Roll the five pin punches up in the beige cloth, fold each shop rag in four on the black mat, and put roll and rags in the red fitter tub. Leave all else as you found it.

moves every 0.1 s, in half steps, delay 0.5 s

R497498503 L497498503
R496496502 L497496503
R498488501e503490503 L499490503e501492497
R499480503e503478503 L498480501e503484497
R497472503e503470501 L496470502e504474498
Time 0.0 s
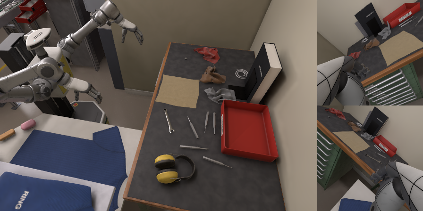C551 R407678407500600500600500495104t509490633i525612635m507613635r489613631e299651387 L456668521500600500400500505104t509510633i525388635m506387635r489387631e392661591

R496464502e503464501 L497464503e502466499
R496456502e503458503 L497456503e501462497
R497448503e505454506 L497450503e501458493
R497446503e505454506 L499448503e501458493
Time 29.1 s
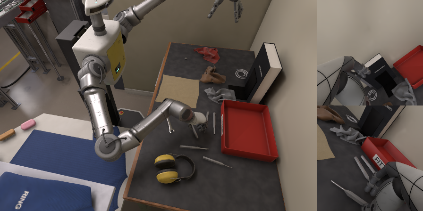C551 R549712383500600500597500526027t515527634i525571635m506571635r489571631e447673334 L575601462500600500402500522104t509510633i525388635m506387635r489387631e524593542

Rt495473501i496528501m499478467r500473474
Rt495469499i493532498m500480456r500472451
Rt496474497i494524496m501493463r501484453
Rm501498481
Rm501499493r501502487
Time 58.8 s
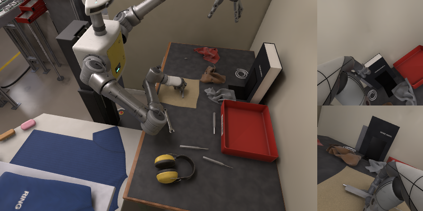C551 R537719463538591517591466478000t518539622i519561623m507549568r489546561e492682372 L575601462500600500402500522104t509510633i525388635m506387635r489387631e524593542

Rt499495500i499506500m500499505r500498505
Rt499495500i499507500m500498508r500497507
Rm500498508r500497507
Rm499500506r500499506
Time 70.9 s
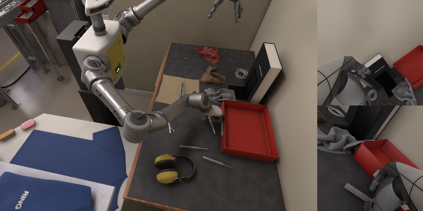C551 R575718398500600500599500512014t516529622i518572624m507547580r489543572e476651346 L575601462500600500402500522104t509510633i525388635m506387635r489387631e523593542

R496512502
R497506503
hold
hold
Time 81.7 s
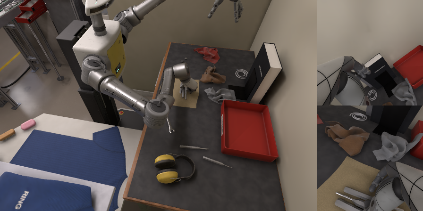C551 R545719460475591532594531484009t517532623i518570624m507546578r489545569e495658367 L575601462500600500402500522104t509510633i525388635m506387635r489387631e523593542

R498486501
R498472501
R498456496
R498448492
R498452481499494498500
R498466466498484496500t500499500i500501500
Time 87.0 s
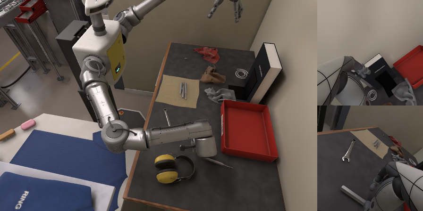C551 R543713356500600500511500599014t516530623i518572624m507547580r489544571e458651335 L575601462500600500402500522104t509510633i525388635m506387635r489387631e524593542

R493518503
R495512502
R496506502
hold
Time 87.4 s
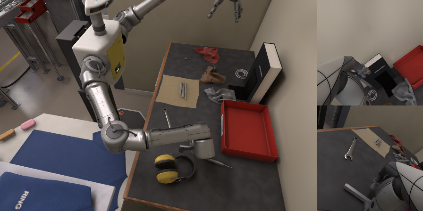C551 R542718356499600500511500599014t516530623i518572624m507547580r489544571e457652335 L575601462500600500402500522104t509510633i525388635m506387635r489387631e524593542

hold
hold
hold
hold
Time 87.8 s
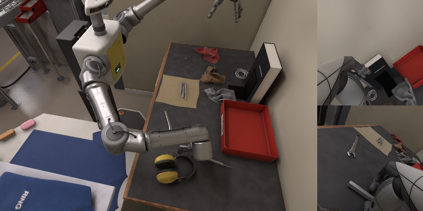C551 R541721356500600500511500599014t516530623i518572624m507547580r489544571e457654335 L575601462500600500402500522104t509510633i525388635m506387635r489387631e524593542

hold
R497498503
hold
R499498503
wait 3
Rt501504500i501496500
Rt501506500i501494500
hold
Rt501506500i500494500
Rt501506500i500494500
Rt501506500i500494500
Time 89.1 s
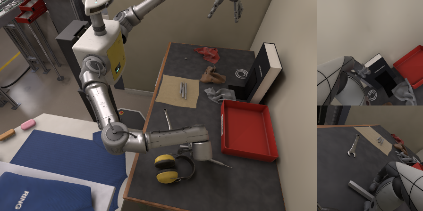C551 R541721356500600500511500599014t516530623i518572624m507547580r489544571e457654335 L575601462500600500402500522104t509510633i525388635m506387635r489387631e524593542

Rt500501499i500499499
Rt501504498i501496497m500500499
Rt500506497i501494496m500500497r500500497
R497500503i501495498
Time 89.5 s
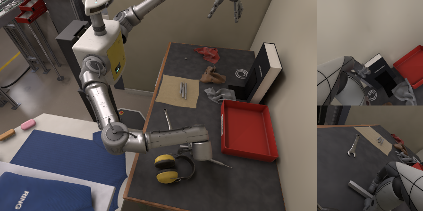C551 R541721356500600500511500599003t517537623i519565624m507547580r489544571e457654335 L575601462500600500402500522104t509510633i525388635m507387635r489387631e524593542

Rt500505499m500500496r500500497
Rt500505499m500500497r500500497
Rt500505499m500500497
Rt500505498m500500497r500501497
hold
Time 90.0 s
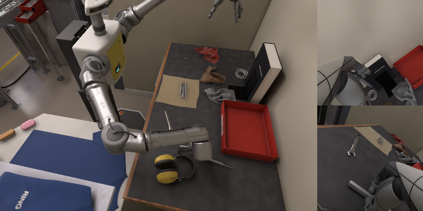C551 R541721356500600500511500599000t518539622i519562623m507547578r489544569e457654335 L575601462500600500402500522104t509510633i525388635m506387635r489387631e524593542

hold
R499494503
R498492501
R498488501
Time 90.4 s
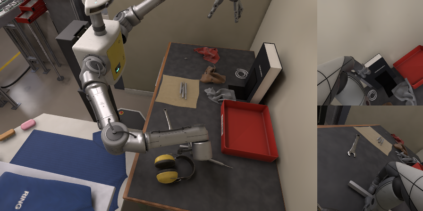C551 R541721356500600500511500599000t518539622i519562623m507548573r489544565e457654335 L575601462500600500402500522104t509510633i525388635m506387635r489387631e524593542

R497482503t500506498i500495498m500500499r500500499
R497480503
R497482503t500508497i501494497m500501497r500501498
R499482503t500508497i501493497r500501498
R499482503t500508497m500501497r500501498
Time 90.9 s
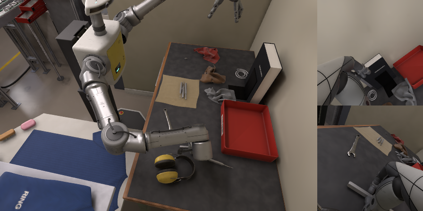C551 R541720356500600500511500599000t518539622i519562623m507547573r489545565e457654335 L575601462500600500402500522104t509510633i525388635m506387635r489387631e524593542

R499482503497500499500t500508497r500501498
R497482503
R497484503
R499488503
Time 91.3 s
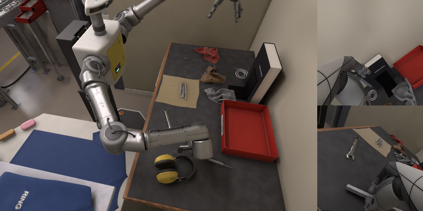C551 R541717356500600500511500599000t518539622i519562624m507548570r489545563e456652335 L575601462500600500402500522104t509510633i525388635m506387635r489387631e524593542

R499492503
hold
hold
hold
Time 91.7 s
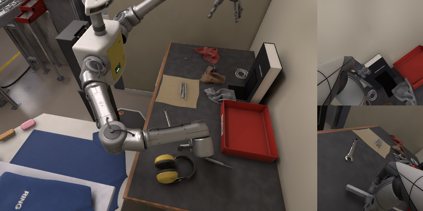C551 R541714356500600499511501599000t518539622i519562624m507549568r489546561e456651334 L575601462500600500402500522104t509510633i525388635m506387635r489387631e524593542

R498490505
R499480507
R500472513
R500468520500502500500
R500472529502504499500
R500478538503508501500
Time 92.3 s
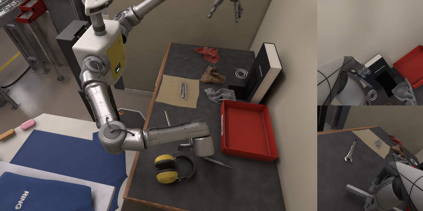C551 R541713356500600499511501599000t518539622i519562624m507549568r489546561e456651335 L575601462500600500402500522104t509510633i525388635m506387635r489387631e524593542

R499488540503516501500e497488499
R499494540503522501500e494488496
R498496545503526501500e491496495
R498498554503526503500
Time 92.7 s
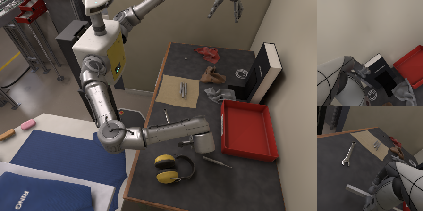C551 R542708359500600499512501599000t518539622i519562624m507549568r489546561e455648334 L575601462500600500402500522104t509510633i525388635m506387635r489387631e524593542

R498498558503526503500
R500498557503526501500
R499498555503526501500
R499498555503526501500
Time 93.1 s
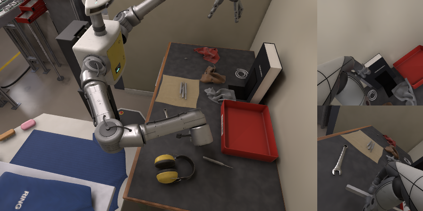C551 R542706367499600501525499597000t518540622i519561624m507549568r489546561e453646333 L575601462500600500402500522104t509510633i525388635m506387635r489387631e524593542

R500498557503526501500t500508497m500500499
R498498558504526500500t500508497
R498498558504526500500t500508497e508494503
R500498557502526499500t500508497e511494504
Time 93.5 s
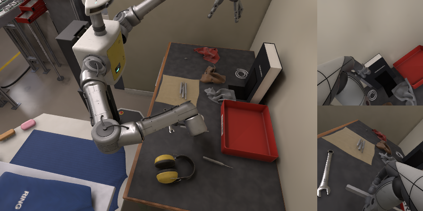C551 R542706379497600503543498590000t518540622i519561624m507549568r489546561e451645333 L575601462500600500402500522104t509510633i525388635m506387635r489387631e524593542

R500498557502526499500t500508497e511498504
R498498558503526501500t500508497e516508506
R498498558503524501500t500508497e519508507
R498500558503524501500t500508497
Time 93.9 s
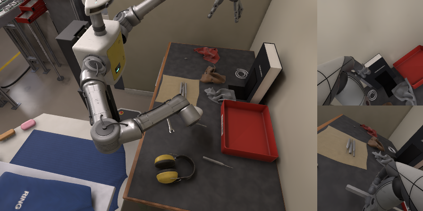C551 R542707393496600507562497578000t518540622i519561624m507549568r489546561e451643333 L575601462500600500402500522104t509510633i525388635m507387635r489387631e524593542

R500498557504526500500t500508497
R500498557504526500500t500508497
R498500558503526501500t500508497
R498500558503526501500t500508497
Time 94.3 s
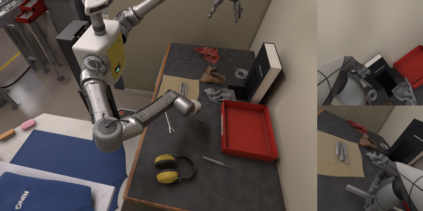C551 R542707404497600508575497566000t518540622i519561624m507549568r489546561e454643334 L575601462500600500402500522104t509510633i525388635m507387635r489387631e524593542

R498498558503526501500t500508497
R498498558503526503500t500508497
R498498558503526501500t500508497
R500500557503526501500t500508497
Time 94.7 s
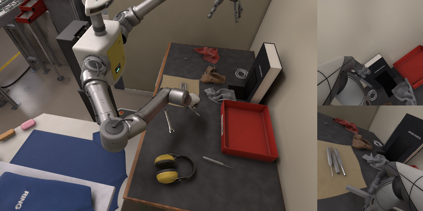C551 R543707416497599511586496551000t518540622i519562624m507549568r489546561e459649336 L575601462500600500402500522104t509510633i525388635m506387635r489387631e523593542

R500498557503526501500t500508497
R498498558503526501500t500508497
R497498556503526501500t500508497
R497500556501524502500t500508497e550522547
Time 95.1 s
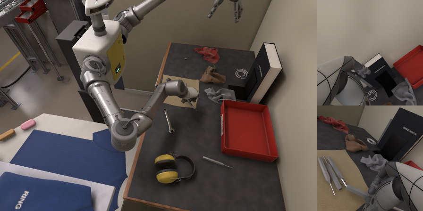C551 R543707428498599514594497533000t518540622i519562624m507549568r489546561e468657341 L575601462500600500402500522104t509510633i525388635m506387635r489387631e523593542

R498500558501524502500t500508497e554516555
R499498555503526501500t500508497e550518556
R498500549503526503500t500508497e545518554
R497502541502524504500t500508497e539518551
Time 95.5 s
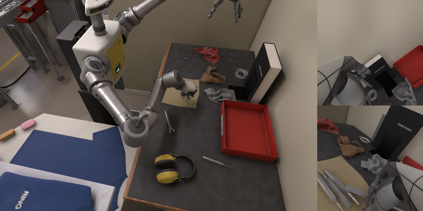C551 R543707441500599517599498511000t518540622i519562624m507549568r489546561e478664350 L575601462500600500402500522104t509510633i525388635m506387635r489387631e523593542

R498508538501518502500t500508497e532518547
R499512536500512500500t500508497e525518541
R497522523500506500500t500508497e513516523
R496528511t500508497
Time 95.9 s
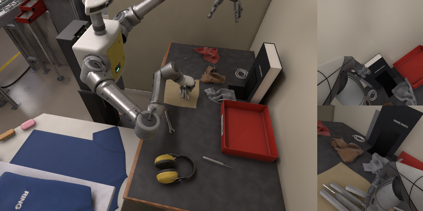C551 R543707452502598519600499494000t518540622i519562624m507549568r489546561e489667361 L575601462500600500402500522104t509510633i525388635m507387635r489387631e524593542

R497526503t500508497
R498518501t500508497
R498510501t500508497
Rt500508497
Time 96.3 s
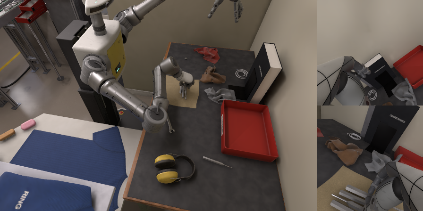C551 R543710460503598519598501481000t518540622i519562624m507549568r489546561e494671369 L575601462500600500402500522104t509510633i525388635m507387635r489387631e524593542

Rt500508497
Rt500508497
Rt500508497
Rt500508497
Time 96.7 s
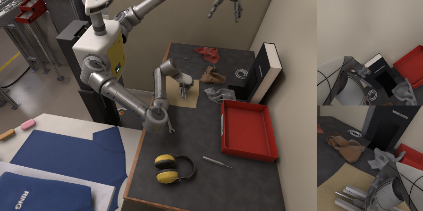C551 R543715460503598519598501481000t518540622i519562624m507549568r489546561e493674370 L575601462500600500402500522104t509510633i525388635m506387635r489387631e524593542

R497498499t500508497
Rt500508497
R497498499t500508497
Rt500508497
Rt500508497
Rt500508497
R498500501t500508497
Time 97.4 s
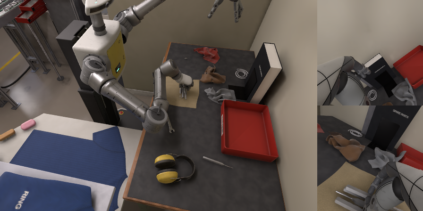C551 R543716460503598519598501481000t518540622i519562624m507549568r489546561e493674369 L575601462500600500402500522104t509510633i525388635m506387635r489387631e524593542

R498502501t499508497
R498504501t499508497
R498504501t499508497
R498502501t499508497
Rt499508497
Rt499508497
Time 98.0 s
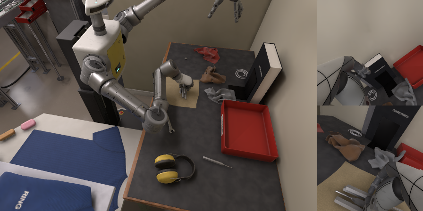C551 R543716460503598519598501481000t518540623i519562624m507549568r489546561e493675369 L575601462500600500402500522104t509510633i525388635m506387635r489387631e524593542

Rt499508497
Rt499508497
Rt500504498i501497498
Rt500500499i500499500
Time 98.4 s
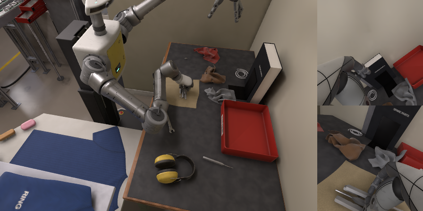C551 R543717460503598519598501481000t518540623i519562624m507549568r489546561e493675369 L575601462500600500402500522104t509510633i525388635m506387635r489387631e524593542

Rt500499500i500501500
Rt500499500
Rt500499500i500502500
R497500499t500498500i500502500m500500501r500499501
Rt499495500i499506500m500499506r500498505
Rt499494500i499506500m500498508r500497507
Rm499498508r500498507
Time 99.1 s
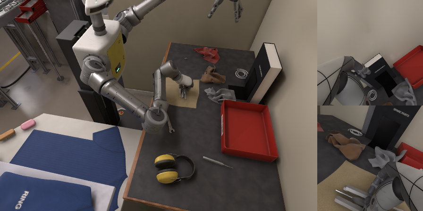C551 R543717460503598519598501481001t518539622i519562624m507549568r489546561e493675369 L575601462500600500402500522104t509510633i525388635m506387635r489387631e524593542

Rm499500506r500499505
Rm499500505r500500504
Rm500500502
Rm500500502
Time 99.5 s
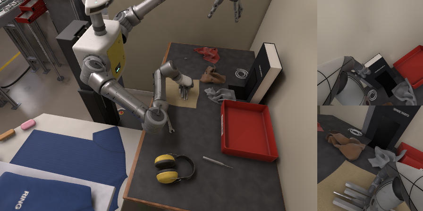C551 R543717460503598519598501481005t517536622i518566624m507548571r489545564e493675369 L575601462500600500402500522104t509510633i525388635m506387635r489387631e524593542

hold
hold
R498486501
R498470501
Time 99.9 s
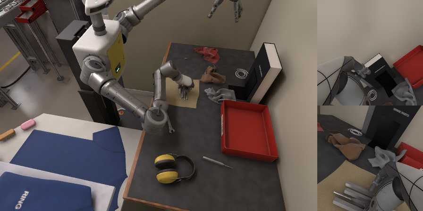C551 R543717460503598519598501481010t517532622i518570624m506547579r489543570e493675369 L575601462500600500402500522104t509510633i525388635m506387635r489387631e524593542

R497456499
R498448492
R502454475499492498500
R506464455497484499500t500499500i500501500e473460451
R509478432496478500500t500498500
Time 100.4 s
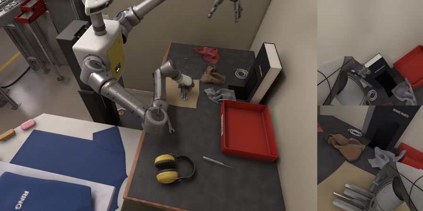C551 R543714460503598519598501481010t517532622i518570624m507547580r489543571e493674369 L575601462500600500402500522104t509510633i525388635m506387635r489387631e524593542

R511484418497474497500
R511488414497474497500
R510490416497474499500
R511490418497472499500
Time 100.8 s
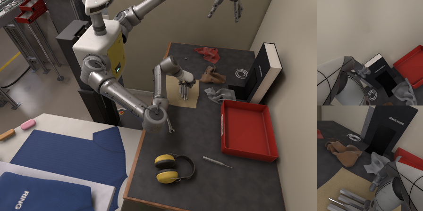C551 R544705455502598518599500487010t517532622i518570624m507547580r489543571e491666363 L575601462500600500402500522104t509510633i525388635m506387635r489387631e524593542

R512490415497472497500e437462449
R512488415497474497500e443456458
R512488415497474497500
R511490418497474497500
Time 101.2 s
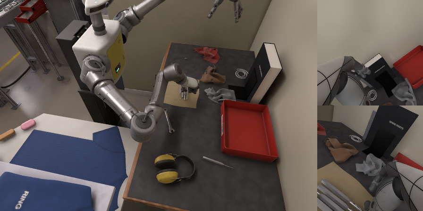C551 R547703436500599516600499507012t516530622i518571624m507547580r489543571e477660348 L575601462500600500402500522104t509510633i525388635m506387635r489387631e524593542

R511488418497474497500
R512488415495474498500
R513488417495472498500
R511490418496472500500
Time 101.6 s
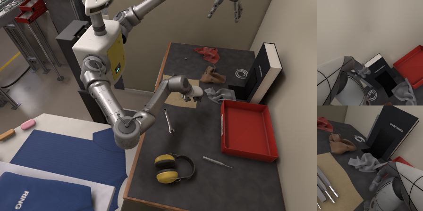C551 R549701418499599513596497528012t516530622i518571624m507547580r489543571e464651339 L575601462500600500402500521104t509510633i525388635m506387635r489387631e523593542

R511490418495474498500
R511490418495474498500
R511490418495472498500
R511488418495472498500
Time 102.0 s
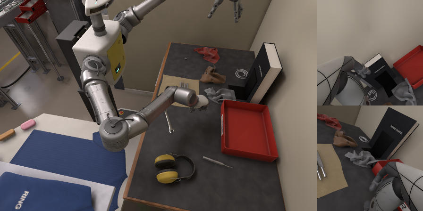C551 R552699399498600510588497547012t516530622i518571624m507547580r489543571e456644335 L575601462500600500402500522104t509510633i525388635m506387635r489387631e523593542

R511488418495472498500
R511490418496472500500e526506513
R511490418496474500500
R511488418495474498500
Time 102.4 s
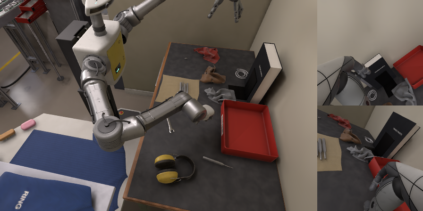C551 R555697380498600506577497564012t516530622i518571624m507547580r489543571e454642334 L575601462500600500402500522104t509510633i525388635m506387635r489387631e524593542

R510492421493472499500
R511496429493472499500
R512504440493474499500
R517528450496480500500
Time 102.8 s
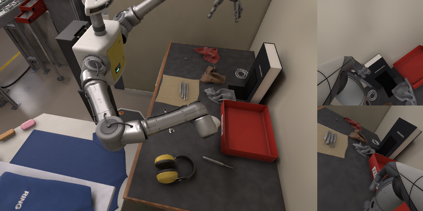C551 R558695359499600504561498580012t516530622i518571624m507547580r489543571e458644335 L575601462500600500402500522104t509510633i525388635m506387635r489387631e524593542

R522552461496488500500
R521560475496492502500
R518552485496494502500
R514540496496496500500
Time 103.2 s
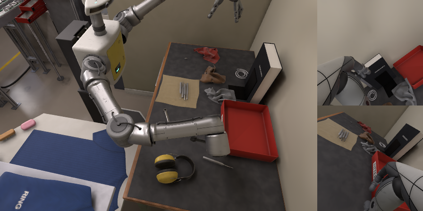C551 R561695345500600501545499589012t516530622i518571624m507547580r489543571e468646341 L575601462500600500402500522104t509510633i525388635m506387635r489387631e524593542

R508528498496498500500
R501512502
R496502506
hold
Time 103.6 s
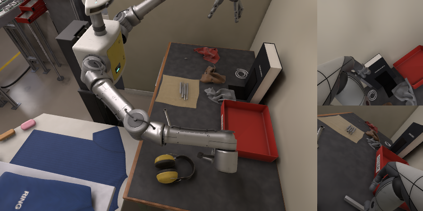C551 R566708337500600501538499593012t516530622i518571624m507547580r489543571e481651351 L575601462500600500402500522104t509510633i525388635m506387635r489387631e524593542

hold
hold
hold
R494502507
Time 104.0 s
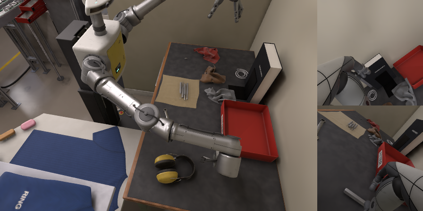C551 R567711337500600500537500593012t516530622i518571624m507547580r489543571e487652357 L575601462500600500402500522104t509510633i525388635m506387635r489387631e524593542

R494510507
R494518507
R496522506e536512545
R494524507e541518552
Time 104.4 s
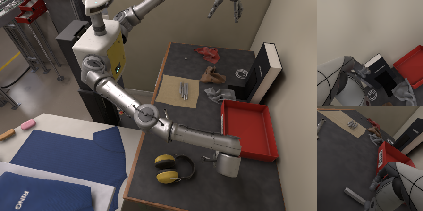C551 R567711337500600500537500593012t516530622i518571624m507547580r489543571e487652356 L575601462500600500402500522104t509510633i525388635m506387635r489387631e524593542

R491528513e508540512
R490524511e491536495
R489514505e511504515
R491506509e522488525
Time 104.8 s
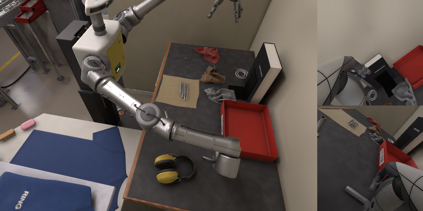C551 R568715336501600500537500593012t516530622i518571624m507547580r489543571e491654361 L575601462500600500402500522104t509510633i525388635m506387635r489387631e524593542

hold
R493496510
hold
hold
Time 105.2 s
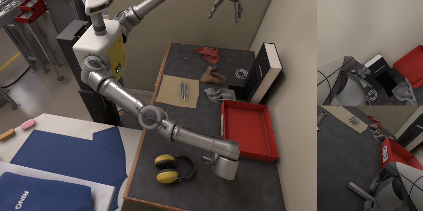C551 R568721337500600500537500593012t516530622i518571624m507547580r489543571e493658364 L575601461500600500402500522104t509510633i525388635m507387635r489387631e524593542

hold
hold
hold
hold
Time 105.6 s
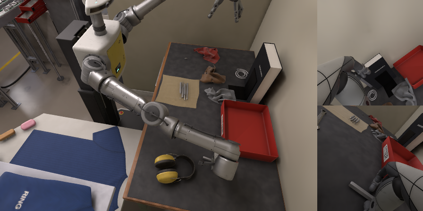C551 R568721337500600500537500593012t516530622i518571624m507547580r489543571e494657366 L575601462500600500402500522104t509510633i525388635m506387635r489387631e524593542

R491494509
hold
hold
R493498508
hold
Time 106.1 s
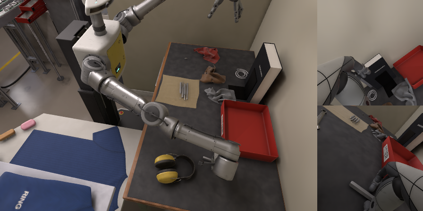C551 R568721337500600500537500593012t516530622i518571624m507547580r489543571e494657366 L575601462500600500402500522104t509510633i525388635m506387635r489387631e524593542

R493500508
R493500508
R493500508
hold
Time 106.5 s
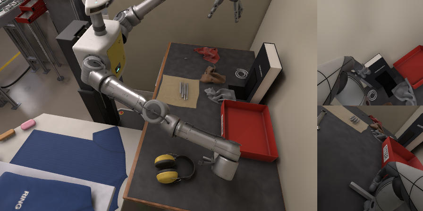C551 R568721337500600500537500593012t516530622i518571624m507547580r489543571e496655367 L575601462500600500402500522104t509510633i525388635m506387635r489387631e524593542

R492498506
hold
Ri499501500
Rt500502500i499499500
